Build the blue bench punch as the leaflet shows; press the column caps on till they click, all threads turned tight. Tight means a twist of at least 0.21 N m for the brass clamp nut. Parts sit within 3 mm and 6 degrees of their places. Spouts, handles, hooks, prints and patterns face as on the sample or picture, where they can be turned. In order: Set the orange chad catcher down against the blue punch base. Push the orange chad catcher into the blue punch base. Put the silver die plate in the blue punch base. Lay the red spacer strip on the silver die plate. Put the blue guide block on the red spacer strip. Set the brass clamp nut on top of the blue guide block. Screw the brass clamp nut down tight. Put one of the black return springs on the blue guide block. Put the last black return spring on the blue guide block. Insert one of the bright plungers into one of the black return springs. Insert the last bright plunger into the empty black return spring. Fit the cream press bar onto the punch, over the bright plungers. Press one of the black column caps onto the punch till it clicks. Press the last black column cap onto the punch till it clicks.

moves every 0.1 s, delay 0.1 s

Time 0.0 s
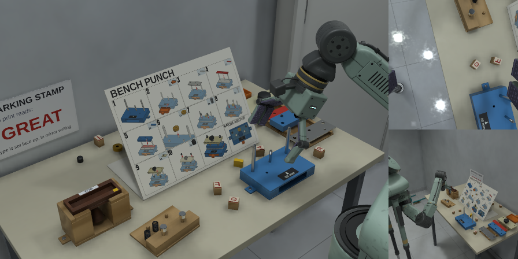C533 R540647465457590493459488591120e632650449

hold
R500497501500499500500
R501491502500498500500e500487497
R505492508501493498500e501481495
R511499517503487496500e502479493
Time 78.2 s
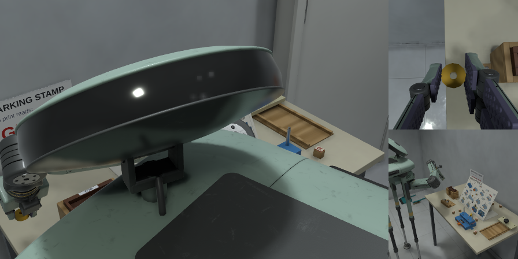C533 R411669439468584544581500559027e514633441

B489472500
B488470501
B487469501
B486467500
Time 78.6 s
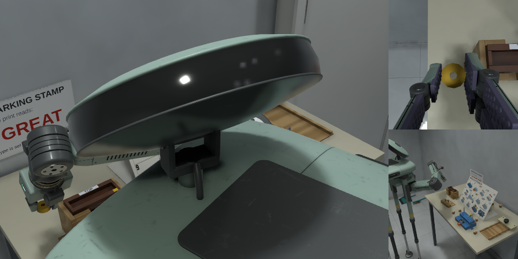C533 R421669445468584544581500559027e525633447

B485465500
B484463500
B484461500
B483459500
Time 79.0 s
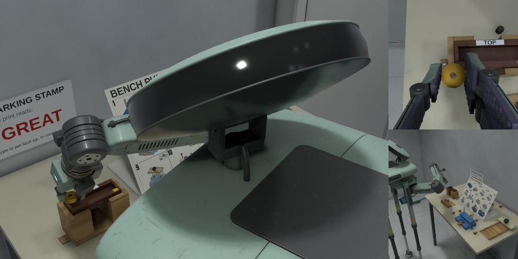C533 R434669453468584544581500559027e538633455

B483458500
B482457500
B482455501
B481454501
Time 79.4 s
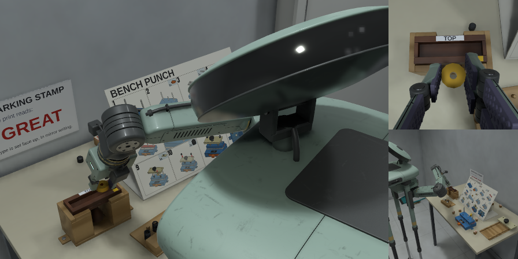C533 R450669462468584544581500559027e554633464

B481454500
B480452500
B480451500
B480452500
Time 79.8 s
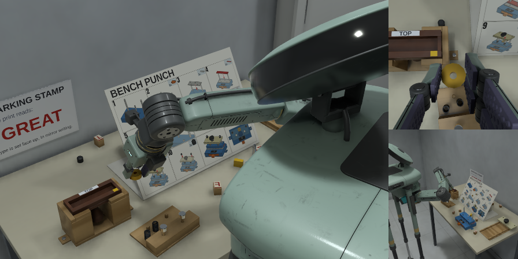C533 R468669472468584544581500559027e572633475

B480452500
B480452501
B480451501
B480451500
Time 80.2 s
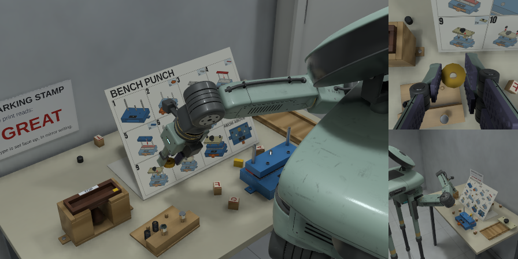C533 R486669483468584544580500559027e590633485

B480452500
B480451500
B481452500
B481453500
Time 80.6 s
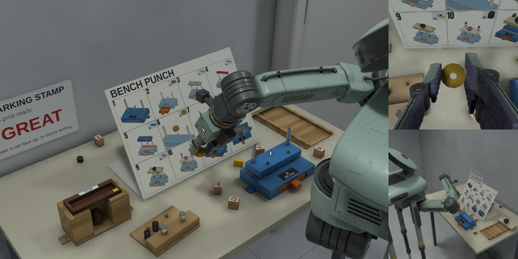C533 R505669494468584544580500559027e609633496

B481454500
B481454501
B481455501
R500500500 B482457500
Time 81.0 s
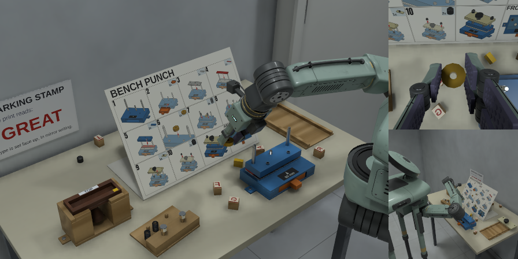C533 R522669504468584544580500559027e626633507

B483459500
B484460500
B484462500
B485463500
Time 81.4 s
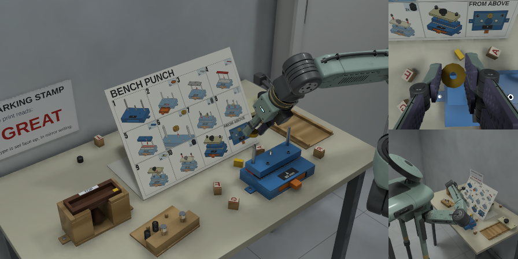C533 R539669514468584544580500560027e642633517

B485465500
B486466501
B487469500
B488471500
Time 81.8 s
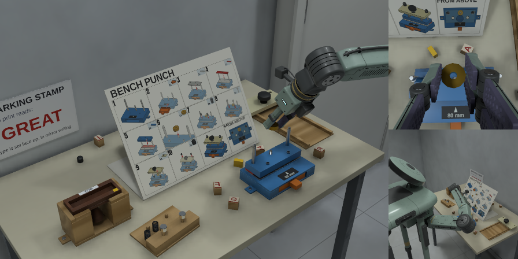C533 R552669522468584543580500560027e656633525

B489473500
B490475500
B491478500
B492481500
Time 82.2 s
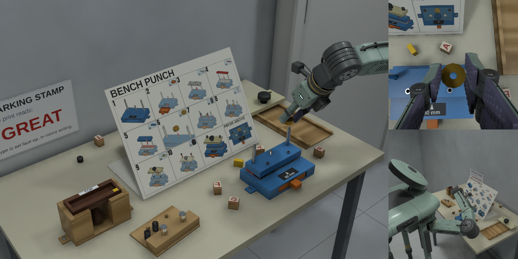C533 R563669528468584543580500560027e667633531

B493483501
B494485500
B495487500
B496490500
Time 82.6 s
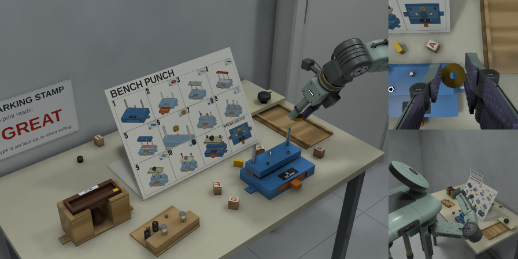C533 R569669532468584543580500560027e673633535

B497493500
B498496500
hold
hold
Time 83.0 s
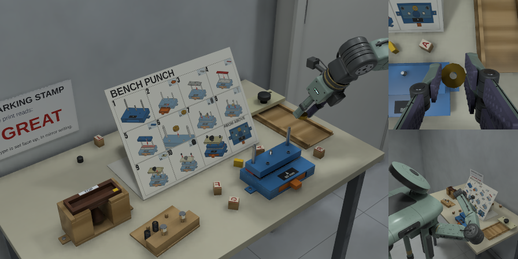C533 R573669534468584543580500560027e676633537

hold
R499495499
R497491498
R487497492
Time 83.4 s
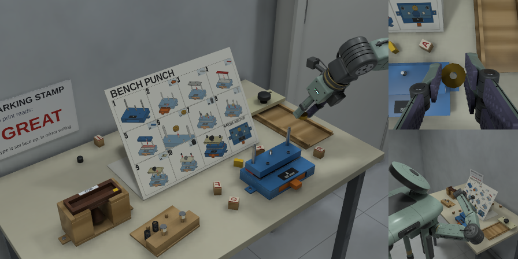C533 R572669534468584543580500560027e676633537

R476509486500499500500
R467517481
R464520479500498500500e456489510
R467520480500498501500e456496509
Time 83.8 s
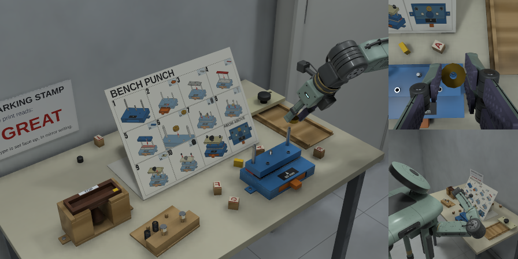C533 R564671529468584543580500560027e665629540

R472520483e460513513
R481520489500499501500e470519512
R489520493
R496517497
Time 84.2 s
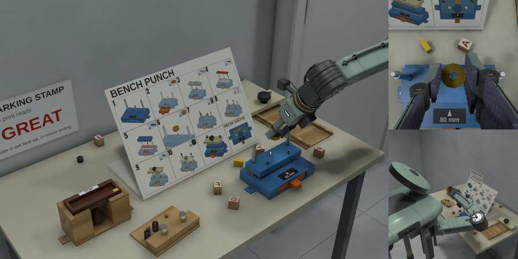C533 R552679522467584543579500562027e649632545

R499514498
R500508500
hold
hold
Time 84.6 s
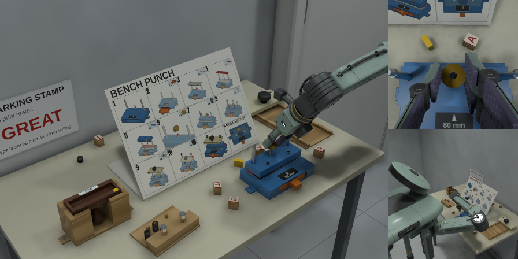C533 R551685521466584543579500562027e647634546

hold
R501503501
R501506501
R501507501
R500506500
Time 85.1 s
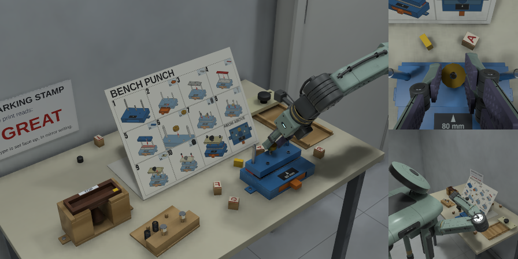C533 R551686522466584543579500562027e647635546

R500504500
hold
hold
hold
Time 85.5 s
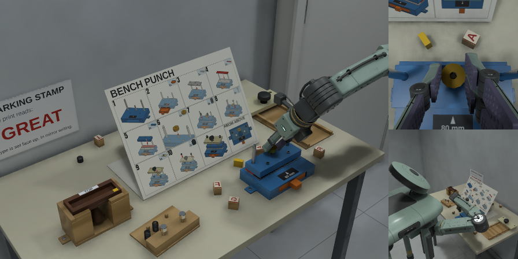C533 R551688522466584543579500562027e647636546

R500501500
R500502500
R500502500
R500502500500500500514
R500501500
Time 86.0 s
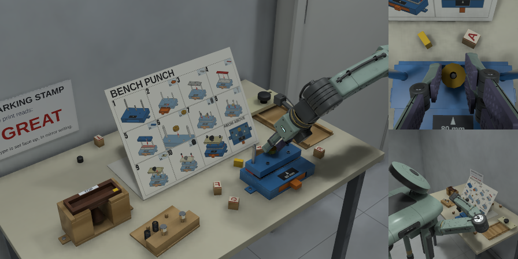C533 R551689522466584543579500562027e647636546

hold
hold
R500500500500500499500
R500500500498500498500
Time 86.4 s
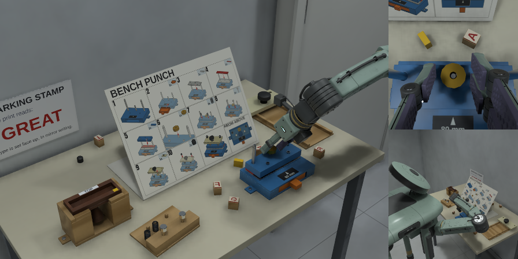C533 R551689522466584543578500562041e647636546

R500500500496500497500
R499501501492500494500
R499501501489500491500
R499502501487500490500
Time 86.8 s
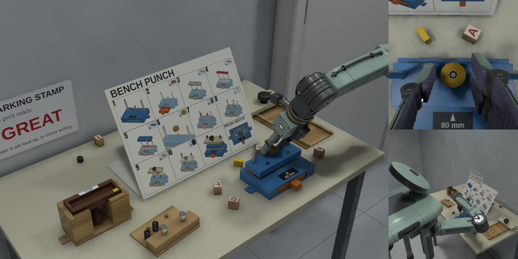C533 R551689522472589536578500562041e646637546

R500502501486500489500e491503501
R500502501485500488500
R499502501486500488500
R499502501487500489500
